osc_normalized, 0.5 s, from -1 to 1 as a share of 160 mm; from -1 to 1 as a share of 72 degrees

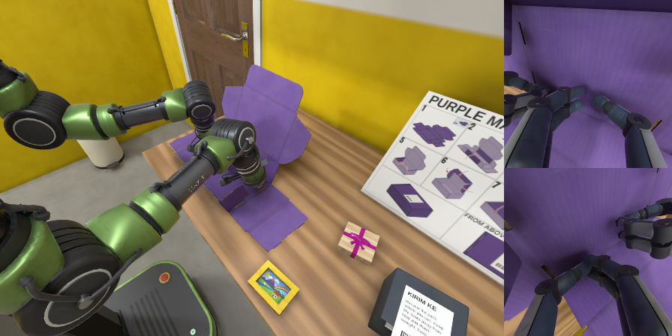R 540 -63 853, 40 48 -78, 8 83 56, 0, tips 0 -4 145, 12 4 146, -12 4 146. L 516 33 845, 21 -39 -90, -3 91 -41, 12, tips 0 15 145, 12 -14 147, -12 -14 147. Base. Camera 247 -448 1371, 42 56 -71, 78 -63 -3

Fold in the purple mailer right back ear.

[0.003, 0.004, 0.001, -0.001, 0.000, 0.002, 1.00, 0.000, 0.000, 0.000, 0.000, 0.000, 0.000, 0.000, 0.000, 0.000, 0.000, 0.000, 0.000, 0.000, 0.000, 0.000, 0.37, 0.000, 0.000, 0.000, 0.000, 0.000, 0.000, 0.000, 0.000, 0.000, 0.000, 0.000, 0.000]
